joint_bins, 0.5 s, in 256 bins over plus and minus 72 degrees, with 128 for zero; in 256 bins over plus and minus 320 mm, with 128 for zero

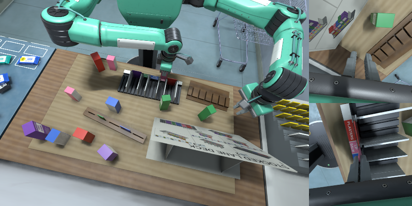R joints 100 6 -96 103 -82 83 16, 447 98 118, 0 0 -100, 99 -16 0, 2. L joints 101 53 -92 82 95 -98 137, 655 396 196, 0 0 -100, -95 -30 0, 18. Torso joints 593. Base. Camera 876 19 728, -39 5 -92, -3 100 7

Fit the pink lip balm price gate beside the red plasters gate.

124 127 122 128 123 123 129 0 128 128 128 128 128 128 128 41 128 128 128 128
